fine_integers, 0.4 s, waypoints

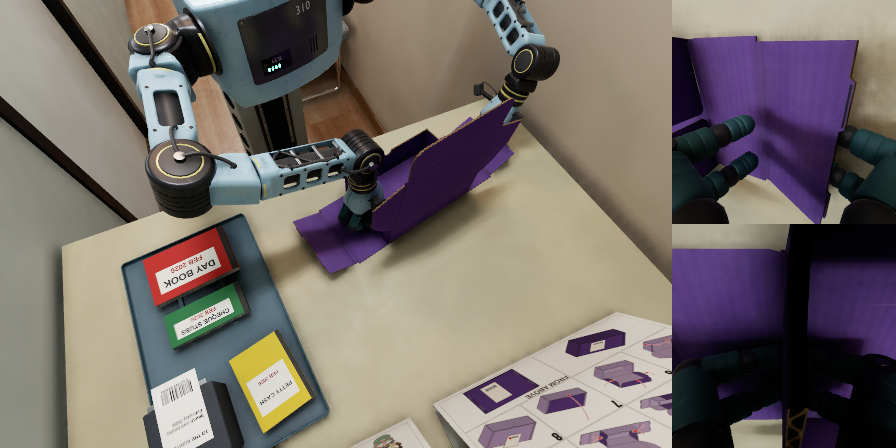R 433 -39 -6, 13 0 -99, 5 100 1, 0, tips 19 -5 105, 19 7 105, -19 6 109, -19 -6 109. L 449 316 19, -2 -33 -94, 5 94 -33, 44, tips 19 30 114, 19 -30 114, -19 -30 114, -19 30 114. Base. Camera 716 -313 706, -40 26 -88, 60 80 -3
43274,-3932,-584,690,30096,54,0,1853,-528,10549,1857,704,10513,-1857,637,10858,-1857,-562,10906,44901,31582,1871,-833,-30903,5217,4446,1859,3036,11428,1857,-3030,11442,-1857,-3019,11432,-1857,3011,11409,0,0,0

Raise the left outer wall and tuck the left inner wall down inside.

43311,-3936,-1181,670,29561,17,0,1852,520,9677,1857,-911,9120,-1857,-1426,8781,-1857,1520,8735,44826,28583,7656,-842,-30907,5250,4440,1859,3047,11430,1857,-3038,11431,-1857,-3050,11440,-1857,2998,11424,3,1,1
